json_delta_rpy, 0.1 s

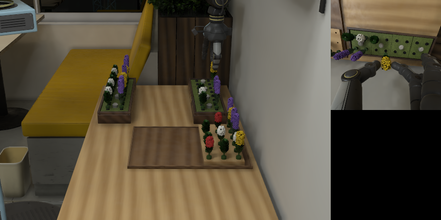R 887 -199 202, 0 0 -100, 45 89 0, 28, tips 0 -26 176, 30 100 174, 0 25 178, -30 108 170. Base. Camera -224 -1707 780, 46 80 -39, 87 -50 0

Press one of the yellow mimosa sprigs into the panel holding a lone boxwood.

{"arm": {"position": {"x": 1.0, "y": 0.0, "z": -6.7}, "grip": 0.08}}
